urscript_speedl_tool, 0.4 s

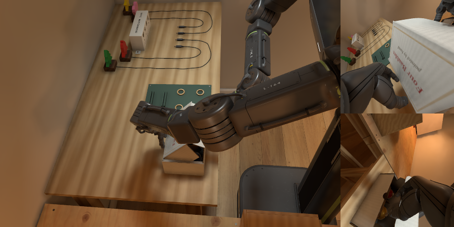R 64 844 604, -51 80 31, -45 7 -89, 17, tips 13 19 104, 12 60 105, 5 36 63, -8 34 56, -18 32 50. L -107 880 586, 4 96 -26, -10 -25 -96, 25, tips 13 -13 105, 13 -65 106, 5 -36 62, -8 -34 56, -18 -33 51. Base. Camera 983, -8 78 62, 100 10 0

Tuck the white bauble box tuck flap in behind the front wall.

speedl(in_tool([-0.002, -0.020, -0.072, -0.03, -0.19, -0.06]), a=5) # right
rq_move(203) # right
set_thumb([0.000, 0.000, 0.000]) # right
set_index([0.000, 0.000, 0.000]) # right
set_middle([0.000, 0.000, 0.000]) # right
set_ring([0.000, 0.000, 0.000]) # right
set_little([0.000, 0.000, 0.000]) # right
speedl(in_tool([0.000, 0.000, 0.000, 0.00, 0.00, 0.00]), a=5) # left
rq_move(153) # left
set_thumb([0.000, 0.000, 0.000]) # left
set_index([0.000, 0.000, 0.000]) # left
set_middle([0.000, 0.000, 0.000]) # left
set_ring([0.000, 0.000, 0.000]) # left
set_little([0.000, 0.000, 0.000]) # left
set_base([0.000, 0.000, 0.000])
